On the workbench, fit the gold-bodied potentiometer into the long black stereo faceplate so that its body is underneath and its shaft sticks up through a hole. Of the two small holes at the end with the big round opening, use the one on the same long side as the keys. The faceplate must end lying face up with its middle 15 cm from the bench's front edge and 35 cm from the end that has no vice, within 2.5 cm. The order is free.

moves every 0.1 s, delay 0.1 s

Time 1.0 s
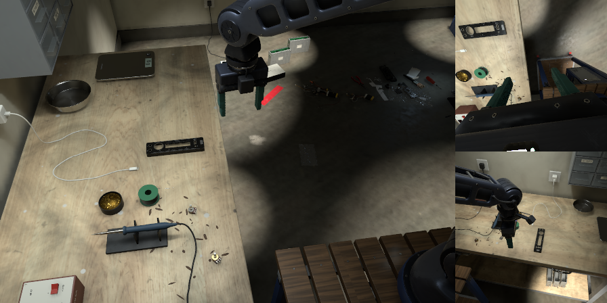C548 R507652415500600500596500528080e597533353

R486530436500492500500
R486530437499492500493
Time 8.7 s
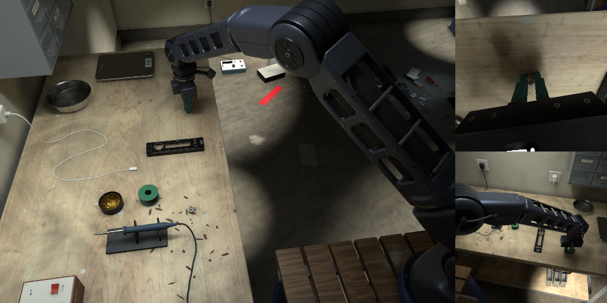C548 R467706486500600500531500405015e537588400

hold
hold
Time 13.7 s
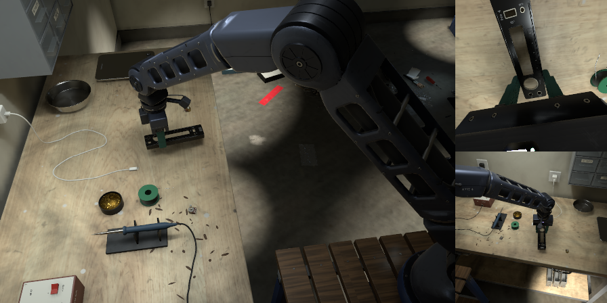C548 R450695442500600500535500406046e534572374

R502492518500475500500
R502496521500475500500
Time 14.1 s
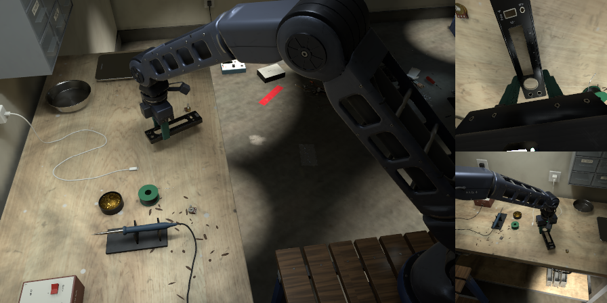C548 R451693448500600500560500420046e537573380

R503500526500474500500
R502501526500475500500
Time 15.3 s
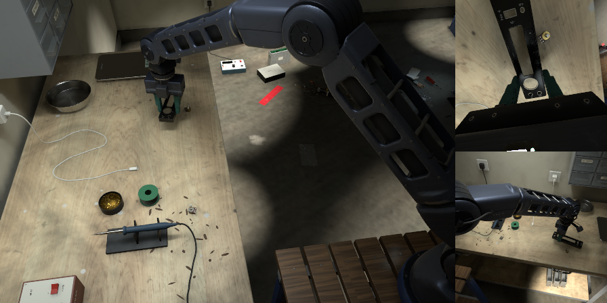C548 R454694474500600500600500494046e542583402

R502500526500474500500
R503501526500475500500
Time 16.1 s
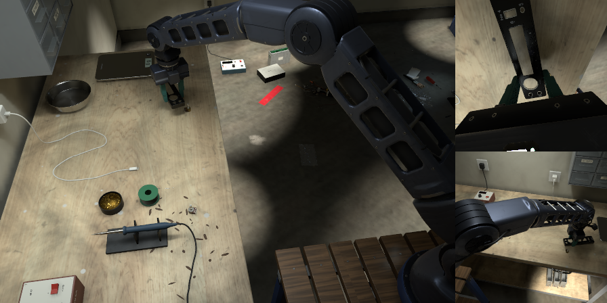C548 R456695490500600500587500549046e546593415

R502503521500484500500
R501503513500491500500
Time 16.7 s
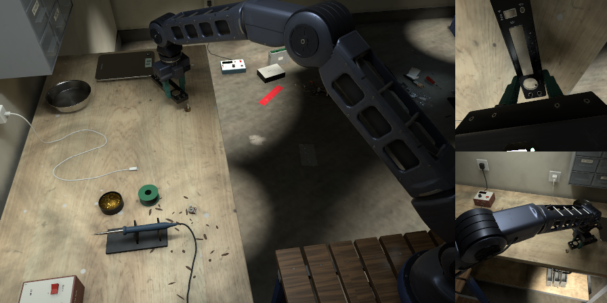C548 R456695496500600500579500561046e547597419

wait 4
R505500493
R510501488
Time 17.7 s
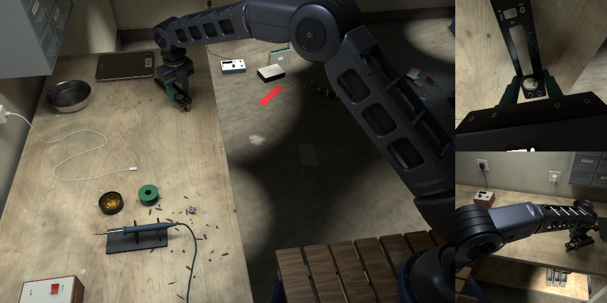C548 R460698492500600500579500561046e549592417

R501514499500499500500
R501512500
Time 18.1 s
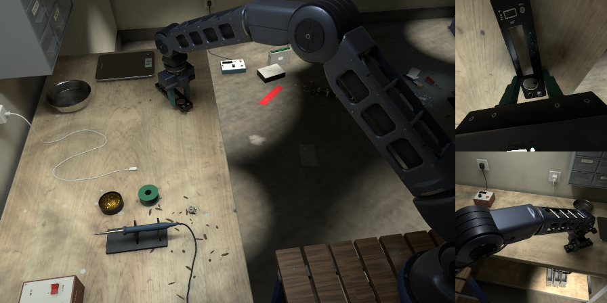C548 R460702491500600500579500562046e548594418

R500507500
R500506500
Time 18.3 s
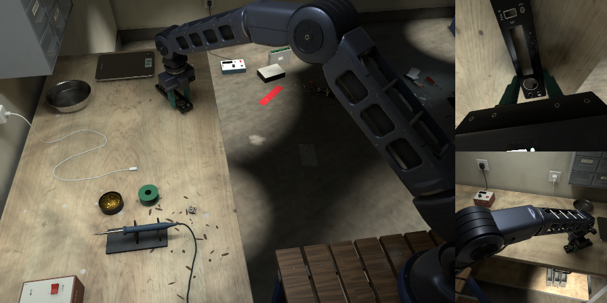C548 R460703491500600500579500562046e548594418

R500505500
hold
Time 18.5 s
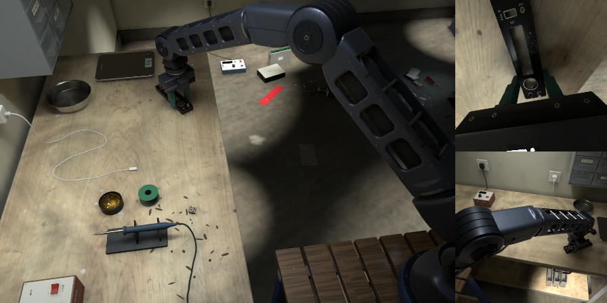C548 R460704492500600500579500562046e548595418

hold
hold
hold
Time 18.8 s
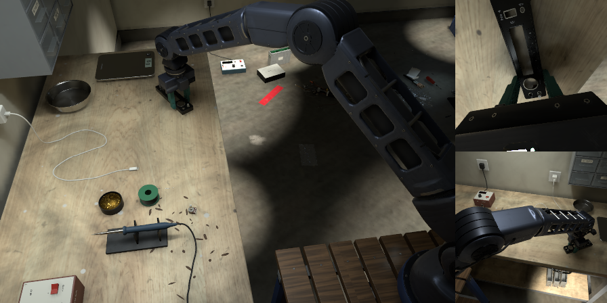C548 R460704491501600500579500562046e548595418

hold
R500491500
R499480500
R496470504
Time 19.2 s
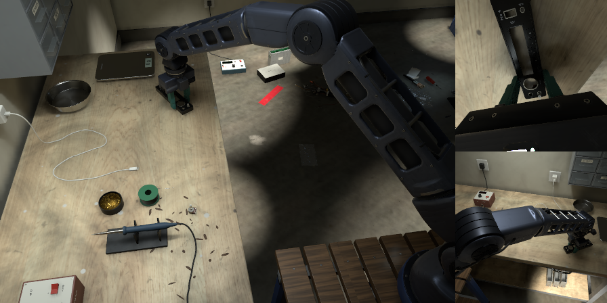C548 R460703492500600500579500562046e548594418

R492470510
R486483518
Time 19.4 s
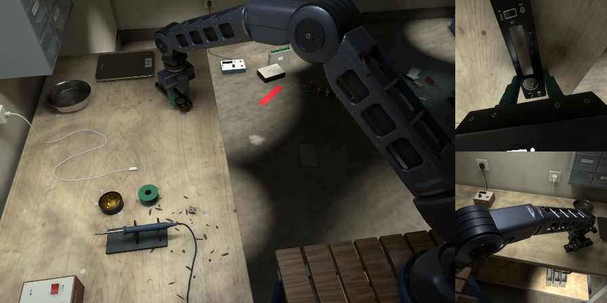C548 R459698492500600500579500562046e548593417

R482500523
R485518519
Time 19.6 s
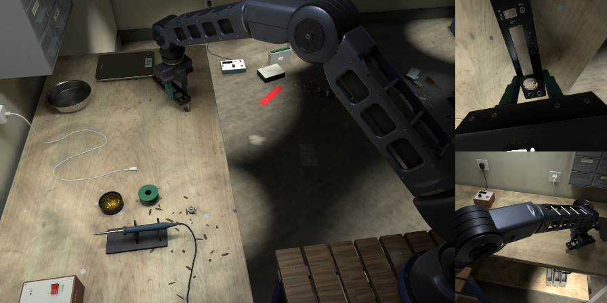C548 R457695495500600500578500562046e546597419

R491528511
R497527504
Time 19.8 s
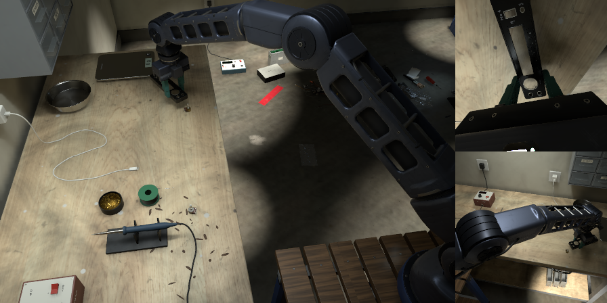C548 R454698498500600500578500562046e544602421

R499521501500500501510
R500512500500500500507
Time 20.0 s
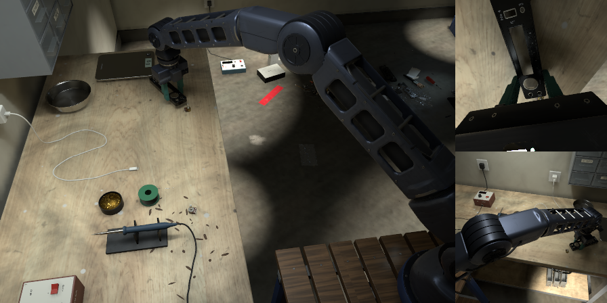C548 R454703499500600500578500562046e544604421

hold
hold
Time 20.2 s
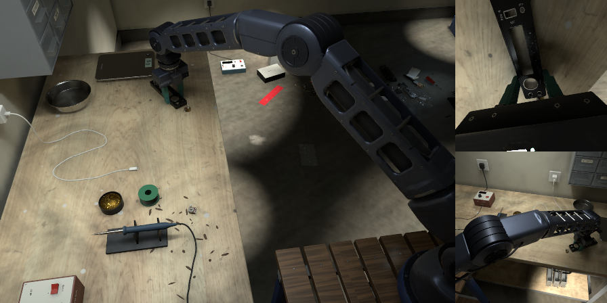C548 R454705499500600500578500562056e543605422

hold
R500500500500500500479
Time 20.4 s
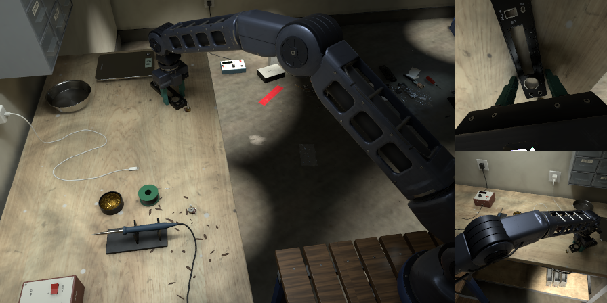C548 R454705499500600500578500562056e543605422

hold
hold
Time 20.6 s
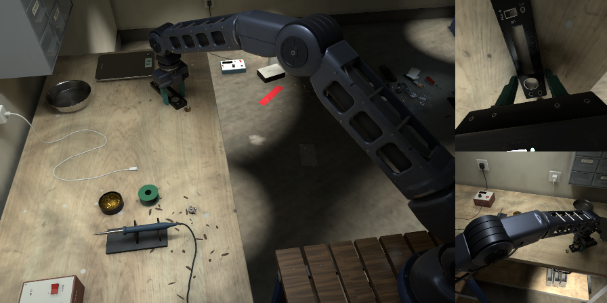C548 R454705499500600500578500562046e543605422

hold
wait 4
R500489500
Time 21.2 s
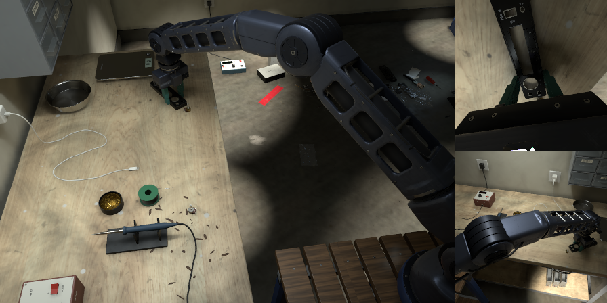C548 R454705499500600500578500562046e543605422

R501479500
R502469497
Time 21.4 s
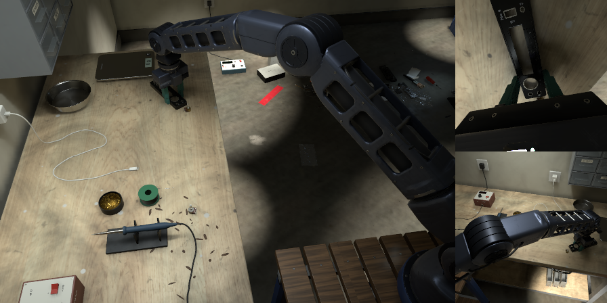C548 R454702499500600500578500562046e544604421

R504469495
R506479492
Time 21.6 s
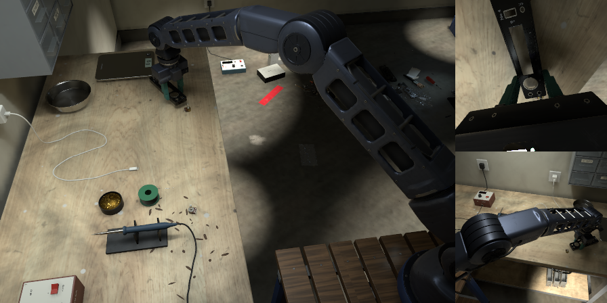C548 R454697498500600500578500562046e545601420

R507492491
R506500493
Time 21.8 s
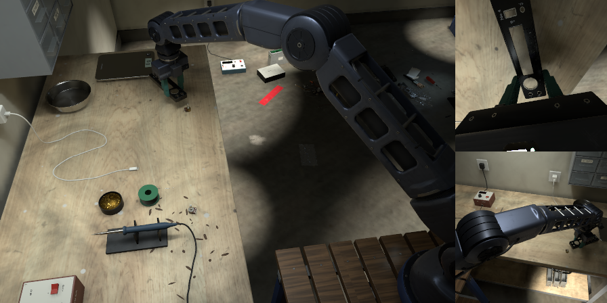C548 R456695497500600500578500562046e546598419

R503502496
hold
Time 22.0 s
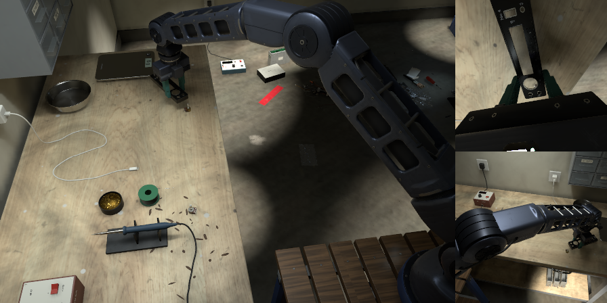C548 R456695496500600500578500562046e546597419

hold
hold
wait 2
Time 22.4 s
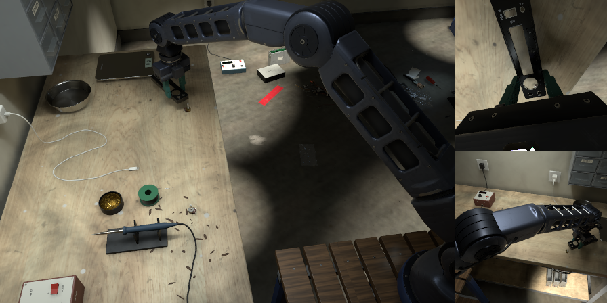C548 R456695496500600500578500562046e546597419

hold
R505500493
R510501488
R512504486
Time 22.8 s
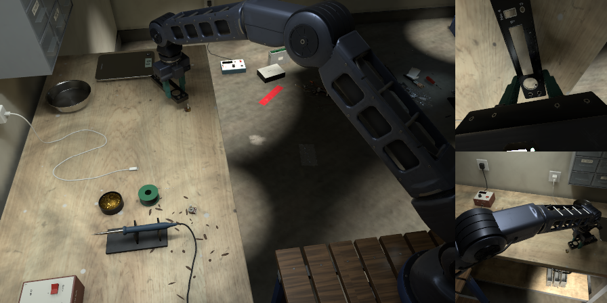C548 R457696495500600500578500562046e547595418

R509509489
R505513493
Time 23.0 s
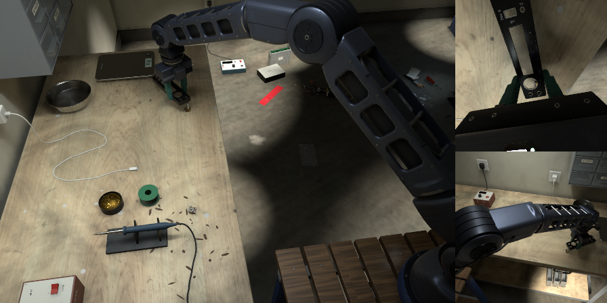C548 R459696492500600500578500562046e548592417

R502514496
R501514499
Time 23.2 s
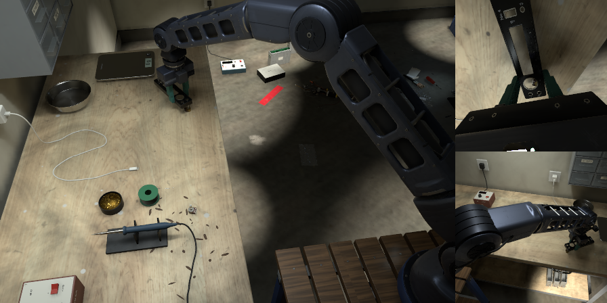C548 R460698491500600500579500562046e548592417

R501512500
R500510500
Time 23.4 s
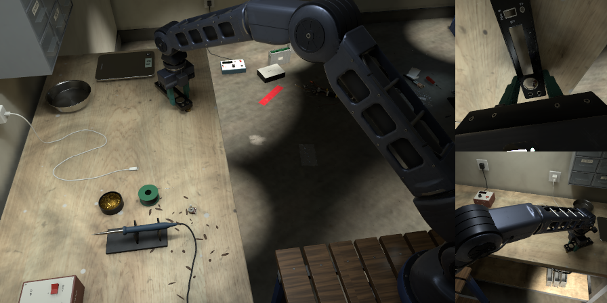C548 R460701491500600500578500562046e548593417

R500508500
R500507500
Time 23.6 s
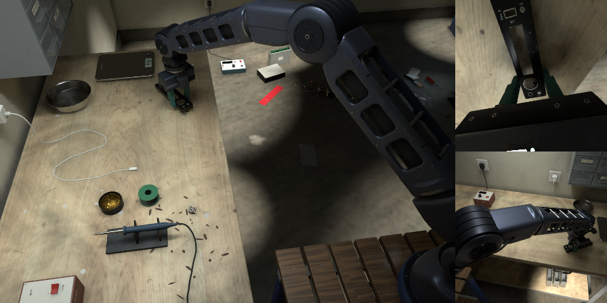C548 R460702491500600500578500562046e548594418

R500507500
hold
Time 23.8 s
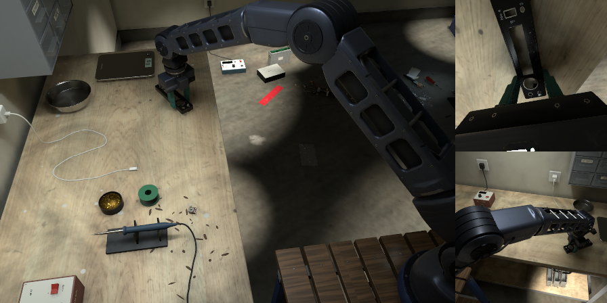C548 R460703491500600500578500562046e548594418

hold
hold
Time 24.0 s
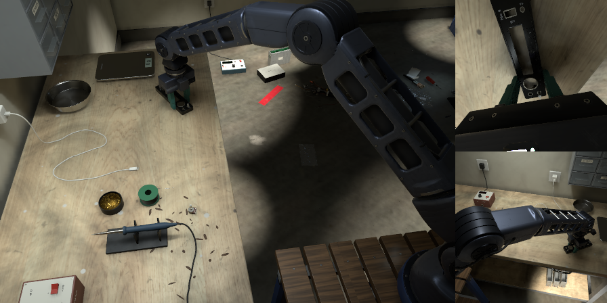C548 R460704491500600500578500562046e547595418

hold
R500501500
R500502500500500500522
hold
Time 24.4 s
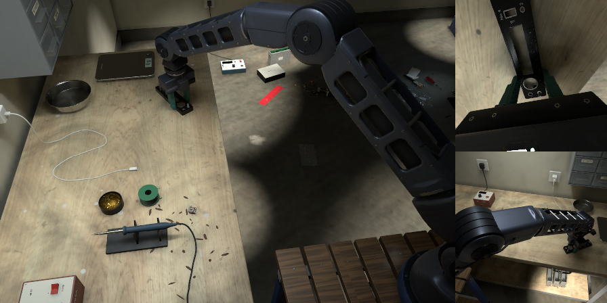C548 R460705491500600500578500562046e547595418

hold
hold
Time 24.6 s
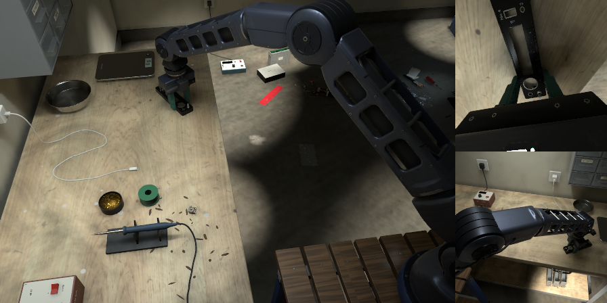C548 R460705491500600500578500562063e547595418

R500497500
R500486500
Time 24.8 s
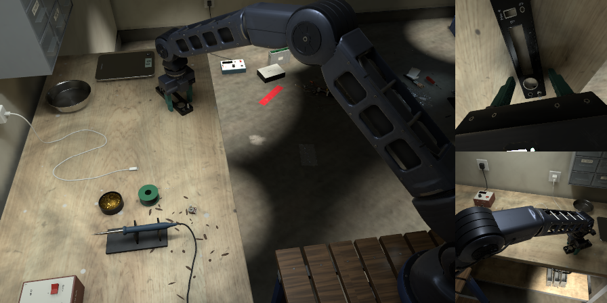C548 R460705491500600500578500562068e547595418

R500471500
R500453500
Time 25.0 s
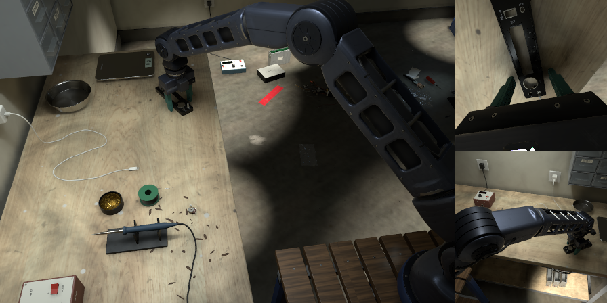C548 R460703491500600500578500562068e548593417

R500441500
R500442500
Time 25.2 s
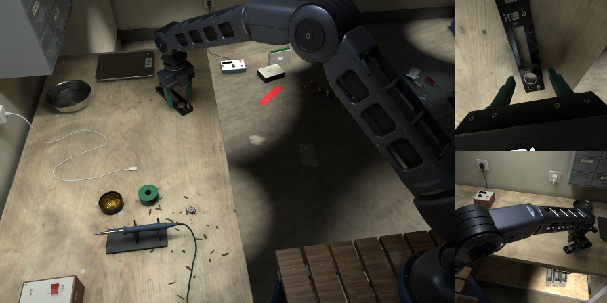C548 R460695491500600500578500562068e549590416

R500452500
R500470500
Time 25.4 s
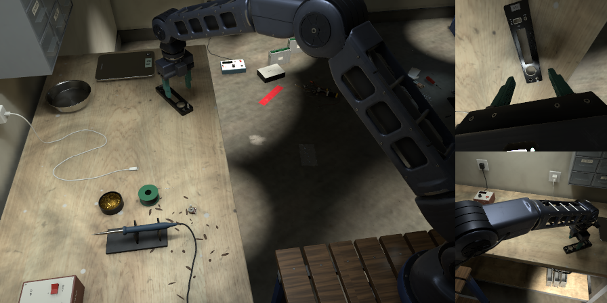C548 R460685491500600500578500562068e551587414

R500485500
hold
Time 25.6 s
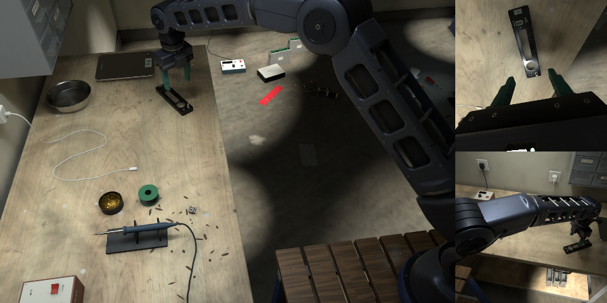C548 R460681491500600500578500562068e551586414

hold
hold
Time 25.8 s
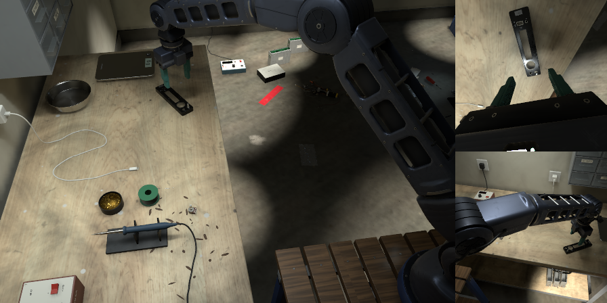C548 R460680491500600500578500562068e551586414

hold
hold
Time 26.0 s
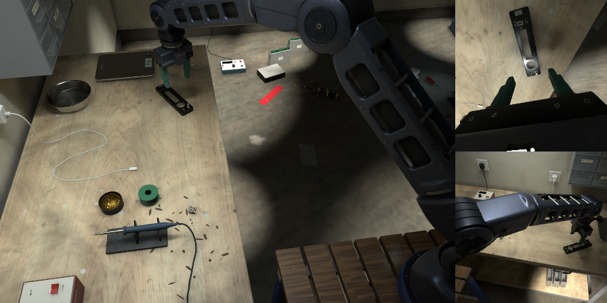C548 R460680491500600500578500562068e551586414

hold
hold
